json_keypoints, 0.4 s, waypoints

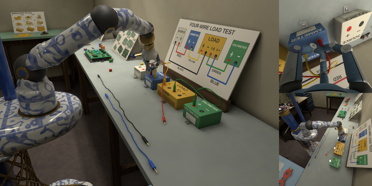R 653 154 97, 29 30 -91, 64 65 41, 5, tips 0 -13 128, 8 -4 135, -8 -4 135. Base. Camera 137 -855 474, 36 83 -43, 92 -40 0
{"arm": {"points": [618.7, 118.3, 206.0, 645.4, 146.2, 91.7, 661.1, 162.1, 101.9], "thumb": [0.0, -12.9, 127.7], "index": [7.8, -4.2, 135.4], "middle": [-8.2, -3.9, 135.5]}, "base": [0.0, 0.0, 0.000]}

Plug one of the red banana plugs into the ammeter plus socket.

{"arm": {"points": [618.3, 118.4, 207.4, 641.1, 143.0, 90.7, 664.2, 166.3, 105.7], "thumb": [0.0, -13.1, 126.9], "index": [17.9, 2.6, 141.5], "middle": [-18.3, 2.9, 141.6]}, "base": [-0.2, 0.0, 0.000]}
